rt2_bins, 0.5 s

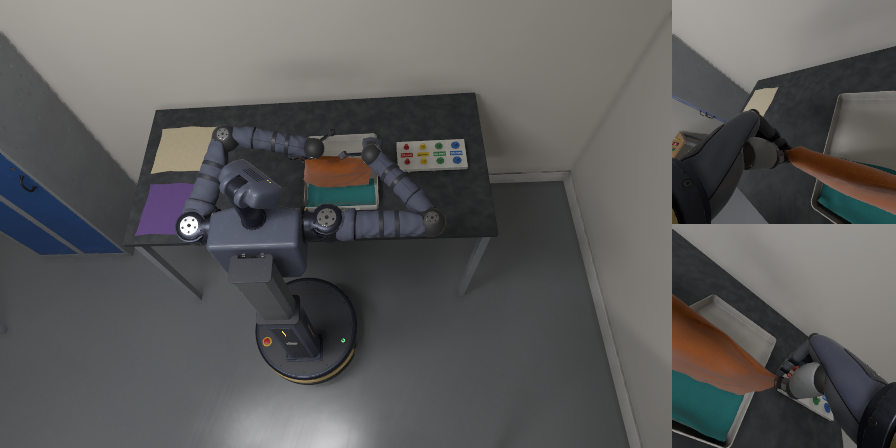R 434 -361 249, 10 0 -99, 99 -1 10, 0, tips 15 38 125, 17 52 126, 7 45 62, -10 43 56, -22 42 51. L 437 -103 257, 5 5 -100, -71 -70 -7, 0, tips 10 -41 125, 17 -52 126, 6 -45 63, -10 -43 56, -22 -42 51. Base. Camera -626 -380 1734, 46 9 -88, 1 -100 -9

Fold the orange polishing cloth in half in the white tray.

0 128 128 128 128 128 128 255 128 128 128 128 128 128 128 128 128 128 128 128 128 128 128 128 128 127 128 128 147 255 128 128 128 128 128 128 128 128 128 128 128 128 128 128 128 128 128 128
